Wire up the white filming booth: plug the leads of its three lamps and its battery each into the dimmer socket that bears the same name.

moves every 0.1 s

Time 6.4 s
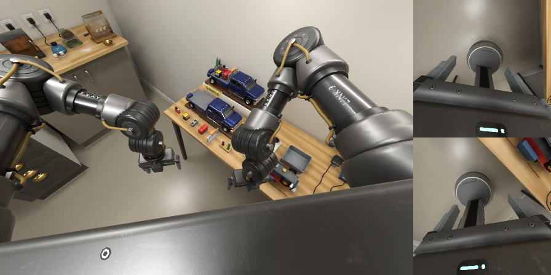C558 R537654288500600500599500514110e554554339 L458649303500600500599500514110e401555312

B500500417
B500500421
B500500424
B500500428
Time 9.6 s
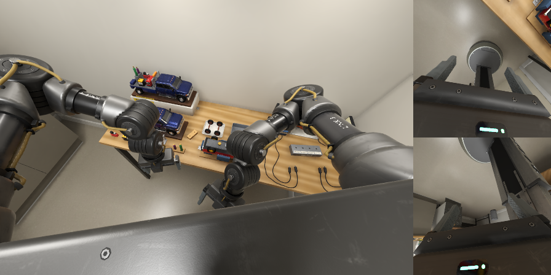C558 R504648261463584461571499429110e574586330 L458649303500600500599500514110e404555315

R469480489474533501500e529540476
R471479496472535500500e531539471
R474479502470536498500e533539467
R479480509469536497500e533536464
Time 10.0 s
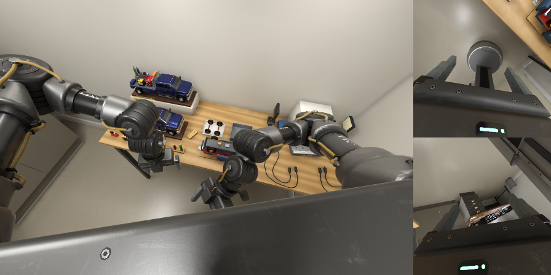C558 R492640260442568454529464411110e585602319 L458649303500600500599500514110e404555315

R484481516468536496500e534534461
R487483524468536496500e532531460
R489484531469536497500e527528460
R491485537471535497500e520526461
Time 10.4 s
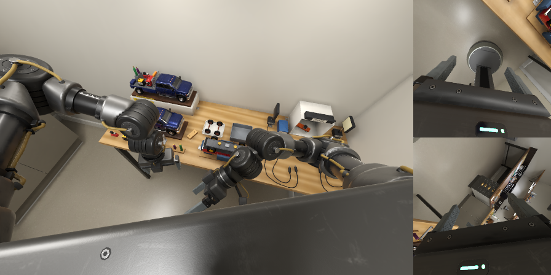C558 R487633271423551462484427434110e598614304 L458649303500600500599500514110e404555315

R494487542473534497500e513524462
R499489546473535498500e511522461
R506492549472535498500e511520461
R515496550471535499500e511517460
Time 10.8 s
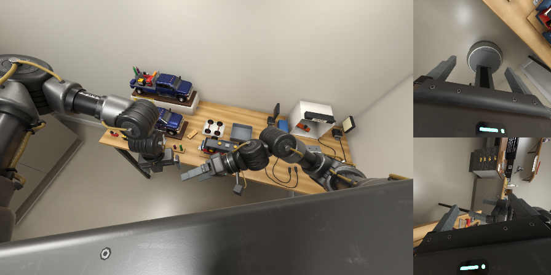C558 R488629290411543484459410483110e603623288 L458649303500600500599500514110e404555315

R524500551470536499500e511516458
R532505549470536499500e511514458
R540508547470536500500e511511457
R549513544470537501500e513508455
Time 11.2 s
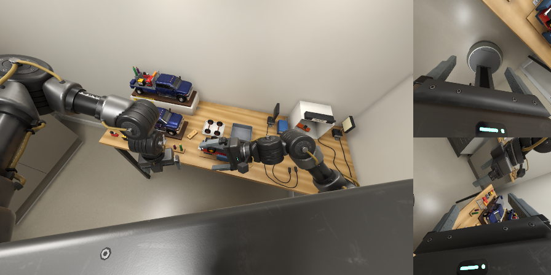C558 R503631310410543512466416542110e608629271 L458649303500600500599500514110e404556315

R557516539470537502500e513506454
R564519533470537503500e513503454
R569519527472537503500e512500455
R573520521474537503500e512497456
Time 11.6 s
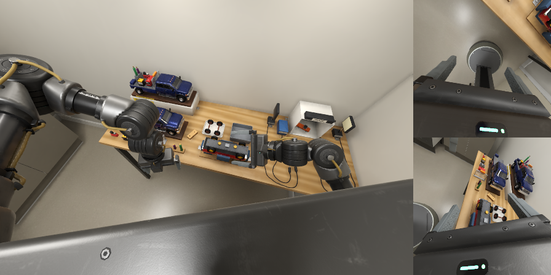C558 R527638322420548535498439579110e614629252 L458649303500600500599500514110e404555315

R576519514475537504500e511495457
R580518508477536504500e511492457
R581516501479535504500e510490459
R583514495480536504500e510488460
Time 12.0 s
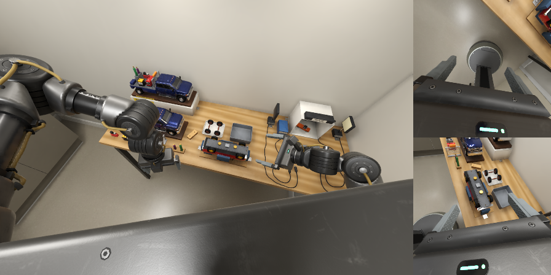C558 R560645325439559553544469584110e619626235 L458649303500600500599500514110e404555315

R581511490482535504500e510487462
R579507486485533504500e509485464
R576503482487532503500e509484466
R573500479489531503500e508483469
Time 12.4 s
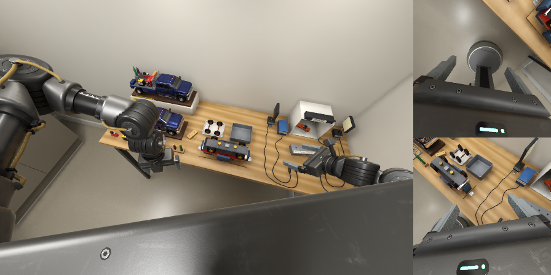C558 R593648319464569562581490558110e623619219 L458649303500600500599500514110e404555315

R568497477491529502500e507483471
R565494476492528502500e506482474
R560491475494526502500e505482476
R554489476495524501500e505482478
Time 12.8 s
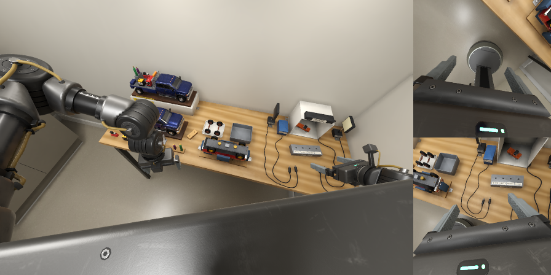C558 R623645308488576564598499519110e626612208 L458649303500600500599500514110e404555315

R549488476496522501500e505484481
R544486478497520500500
R539487479498518500500
R534487482499515500500
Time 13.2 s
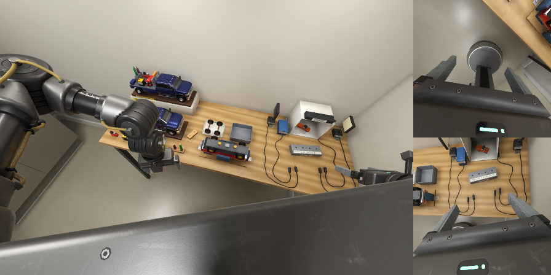C558 R639640300503579562600500494110e628605201 L458649303500600500599500514110e404555315

R528488484500513500500
R522489487500511499500
R517491489499509499500
R513492492500506500500
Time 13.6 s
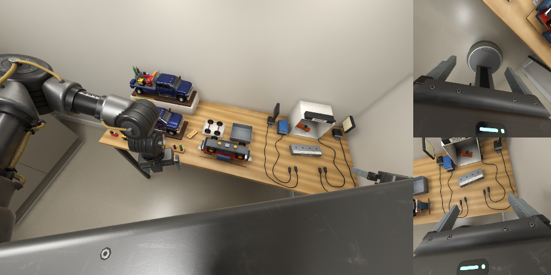C558 R650635293514579560597500477110e629600197 L458649303500600500599500514110e404555315

R509495495500504500500
R505498497
hold
hold
hold
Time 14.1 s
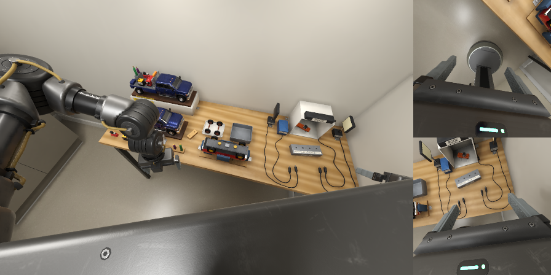C558 R652634292516579559597500474110e629599196 L458649303500600500599500514110e404555315

R500505503500500500460
R501512506500500500460e499501501
R504522511500500500460e499504503
R506532515500500500460e495514509
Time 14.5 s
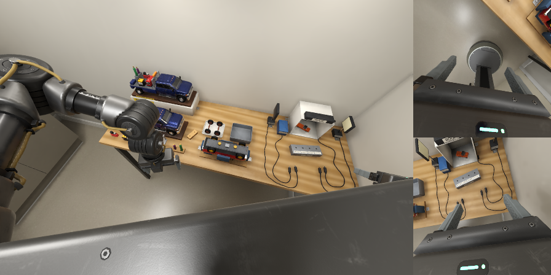C558 R653641296516579559597500474084e629600197 L458649303500600500599500514110e404555315

R507540520500500500460
R508544522500500500460
R508546522500500500469
R508547522
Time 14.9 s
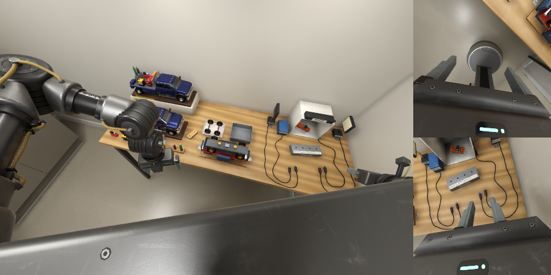C558 R656659304515579559597500475032e624611205 L458649303500600500599500514110e404555315

R508547523
R508546523
R507542520
R506538518
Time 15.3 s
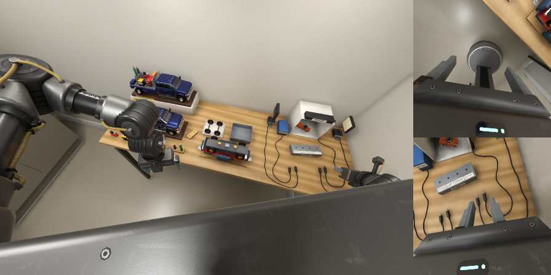C558 R659678313515579559597500475032e620620215 L458649303500600500599500514110e404555315

R504527513500501499500
R503517508
R501507503
hold
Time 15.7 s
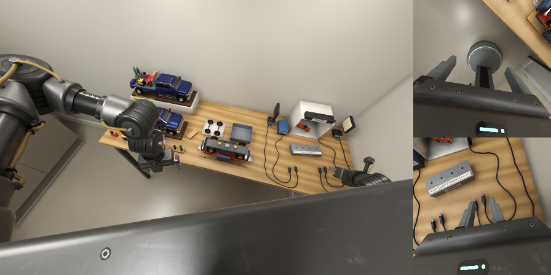C558 R660684316516579559597500474032e619623220 L458649303500600500599500514110e404555315

R500499500
hold
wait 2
R500507503502499500489
R501515506504499499500
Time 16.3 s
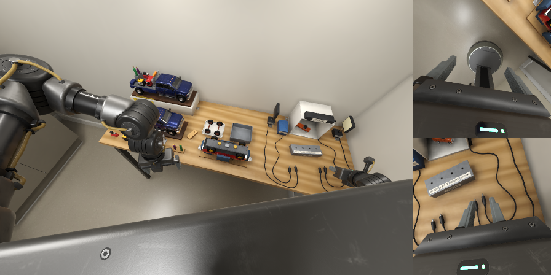C558 R661685317516578560597500474032e619623221 L458649303500600500599500514110e404555315

R502524509505499499500
R504528511506499499500
R503527510505498499500
R502523507504499498500
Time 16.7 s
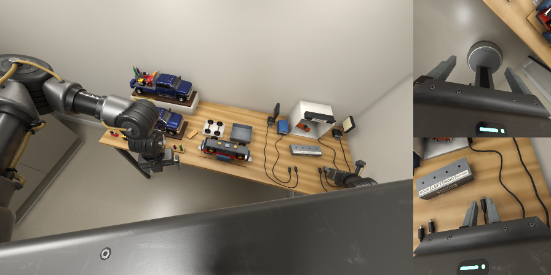C558 R662696321516573566597501476021e616626226 L458649303500600500599500514110e404555315

R501517504
R500512501
R500506500
hold
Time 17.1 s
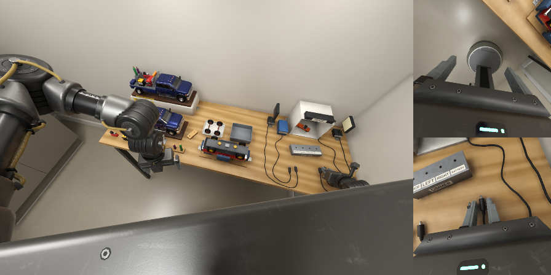C558 R662701322517572568597500477021e615628229 L458649303500600500599500514110e404555315

hold
R500501500500500500479
hold
hold
hold
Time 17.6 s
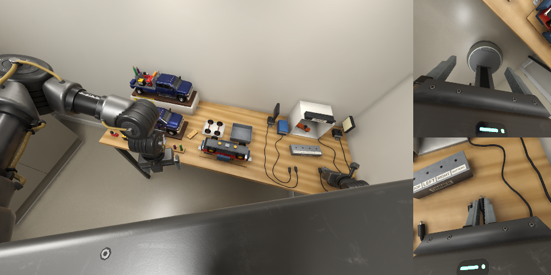C558 R662701322516572568597500477011e615628229 L458649303500600500599500514110e404555315

hold
hold
hold
hold
R501492500
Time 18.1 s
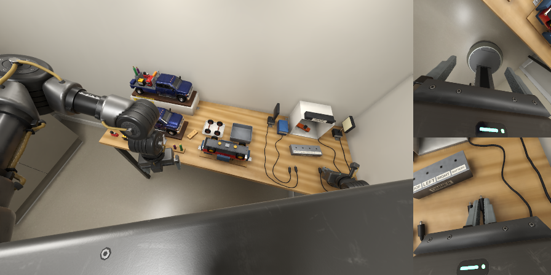C558 R662701322516572568597500477011e615628229 L458649303500600500599500514110e404555315

R500484500499497498500
R495478503498487489500
R488479506496476479500
R483484509495468471500
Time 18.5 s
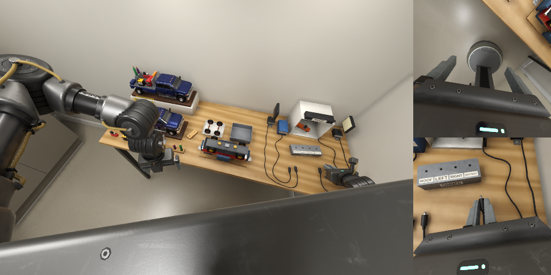C558 R659693324515572568598479500011e618625225 L458649303500600500599500514110e404555315

R482489510495464467500
R482492510494462465500
R481492510494461465500
R481493510494462465500e518485502
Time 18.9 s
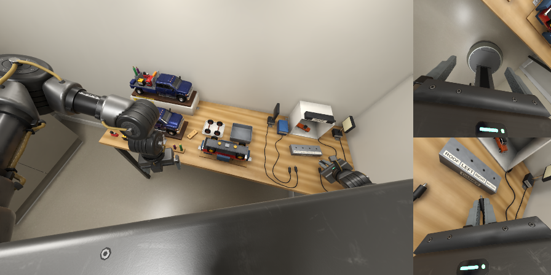C558 R651689328513570570562440549011e626618223 L458649303500600500599500514110e404555315

R481493511495461465500e517485505
R481494511495462464500e518484508
R481495512495462464500e519483512
R481497512496462464500e517485514
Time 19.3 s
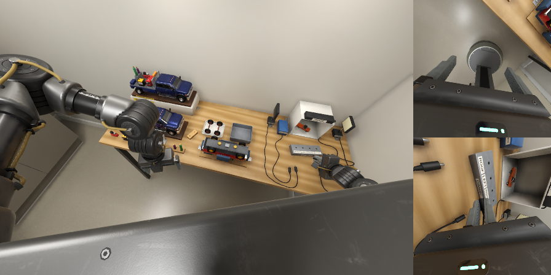C558 R643687333511570571492430571011e633611226 L458649303500600500599500514110e404555315

R481497513496462464500e515486517
R482499513496463465500e513488519
R482499514497463464500
R481500514497462464500
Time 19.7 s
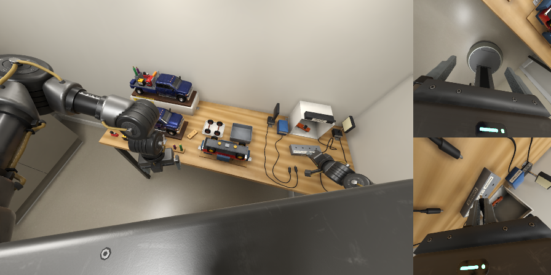C558 R636687338508569572426455551011e639606233 L458649303500600500599500514110e404555315

R481499514497462464500
R484500514497466468500
R486501515497471473500
R491504519498481482500
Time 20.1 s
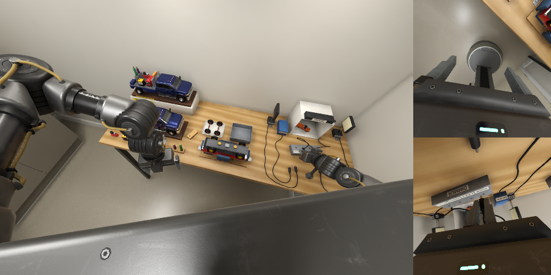C558 R629687345505569572401495511011e642603243 L458649303500600500599500514110e404555315

R497507523499491491500
R500506521500497497500
R500503516
R500500508
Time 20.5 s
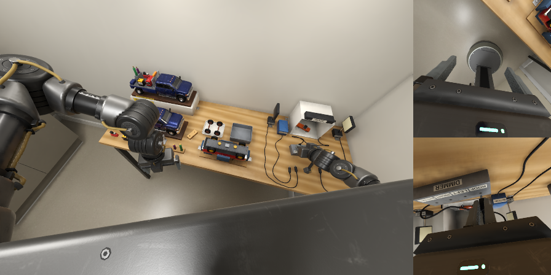C558 R629689352505569572400500507011e639607250 L458649303500600500599500514110e404555315

hold
hold
hold
R500504500
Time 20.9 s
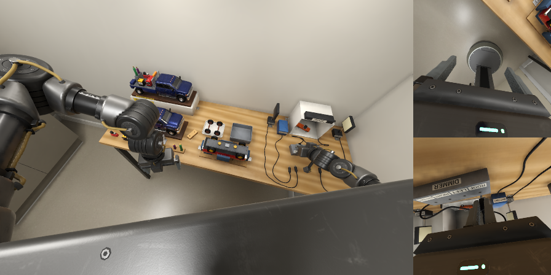C558 R629689353505569572400500507011e639607251 L458649303500600500599500514110e404555315

R500507500
R500509499
R500508499
R500509500
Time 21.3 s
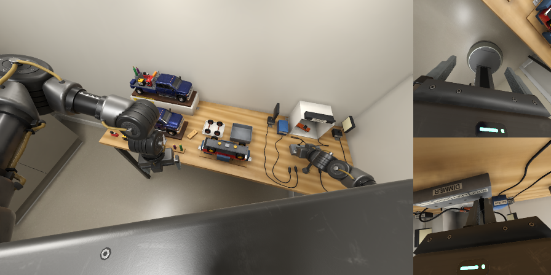C558 R630692353505569573400500507011e638609251 L458649304500600500599500514110e404555315

R500511499
R500513499
R500515499
R500515499
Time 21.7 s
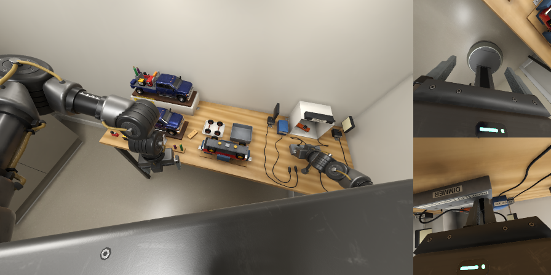C558 R630694353505568574400500507011e637610252 L458649304500600500599500514110e405556316

R500512499
R500508499
R500505499
R500501500
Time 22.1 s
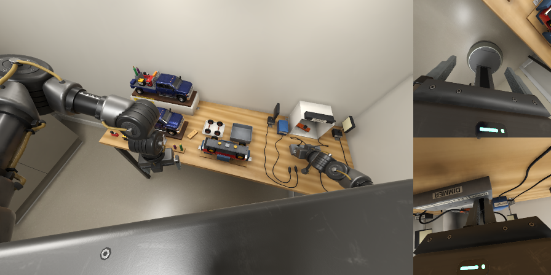C558 R630694353505568573400500507011e637610251 L458649304500600500599500514110e405556316

R500499500
R500498500
hold
hold
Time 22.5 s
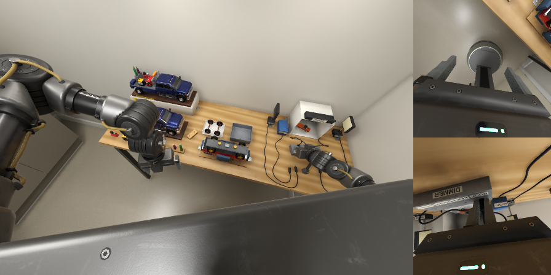C558 R629693353505570572400500507011e637609251 L458649303500600500599500514110e404555315

R500499499
hold
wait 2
R500499499500500500515
hold
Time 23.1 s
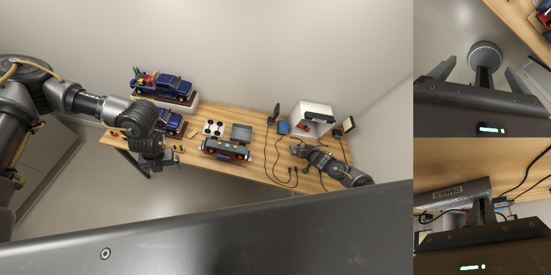C558 R629693353505569572400500507020e637609251 L458649303500600500599500514110e404555315

hold
hold
R499498498
R499493494
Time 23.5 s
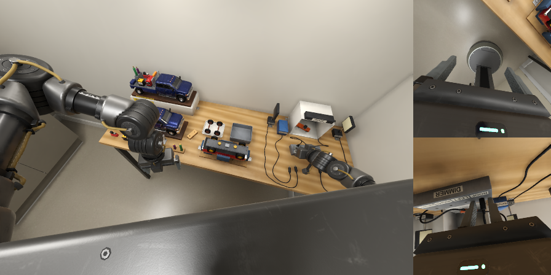C558 R629693352505570572400500507026e637609251 L458649303500600500599500514110e404555315

R499486485500500499506
R497481470500501499500
R492482457501502500500
R488491449502503500500
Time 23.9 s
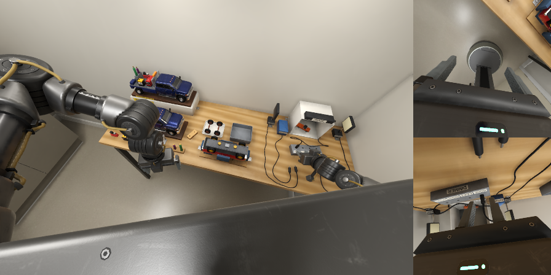C558 R627686339506569572400500508032e643601243 L458649303500600500599500514110e404555315

R486501447502503500500
R486508451502504500500
R489512462502503500500
R494515478
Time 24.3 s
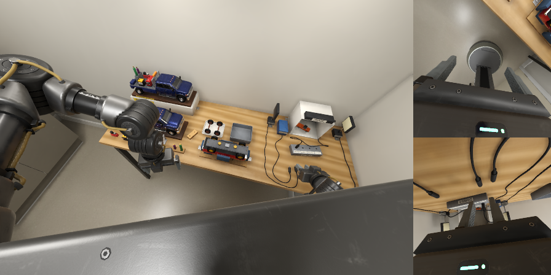C558 R622689321509567573401500513032e642601229 L458649303500600500599500514110e404555315

R497515491
R499509499
hold
hold
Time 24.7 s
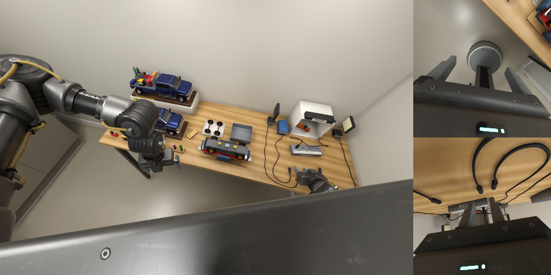C558 R622692320509567574401500513032e640604227 L458649303500600500599500514110e404555315

R500500499
hold
R500500500500500500494
R501505503
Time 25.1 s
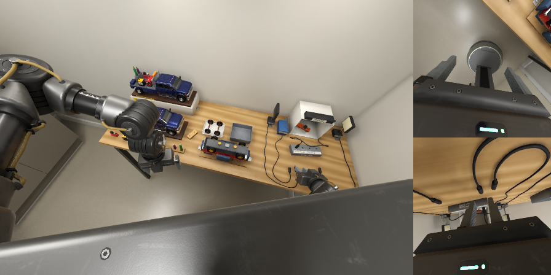C558 R622692320509567574401500513026e640604228 L458649303500600500599500514110e404555315

R501511507500501500500
R501515508
R501516507
R500514504
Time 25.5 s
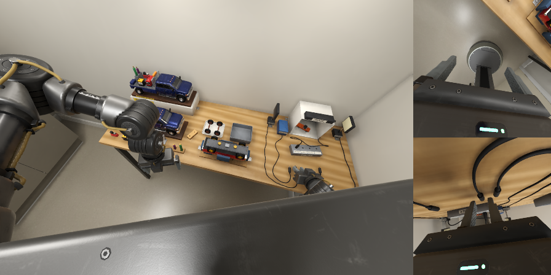C558 R622699323510567573401500514026e636608229 L458649303500600500599500514110e404555315

R500511502
R500507501
hold
hold
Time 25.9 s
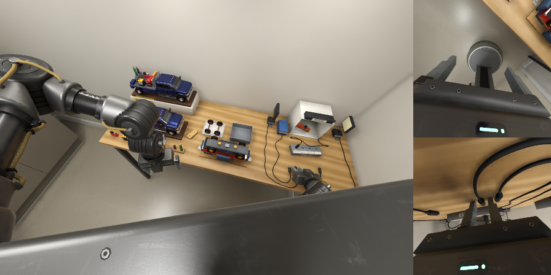C558 R622701323510567574401500514026e635611230 L458649303500600500599500514110e404555315

R499500499500500500474
hold
hold
hold
